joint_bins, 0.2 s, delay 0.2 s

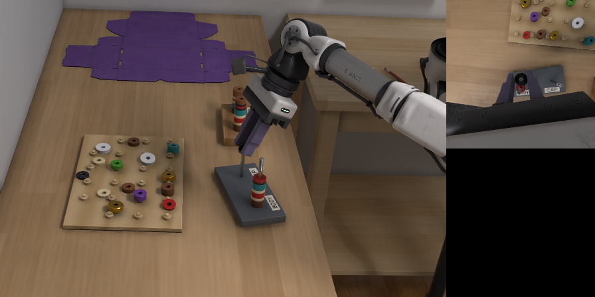R joints -90 103 70 131 91 88 -72, 632 165 152, 38 20 -91, 47 -88 0, 25. Torso joints 580. Base. Camera 570 1344 866, 7 -85 -52, -99 -12 6

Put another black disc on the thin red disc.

127 128 128 128 128 128 128 44 128 128 128 128
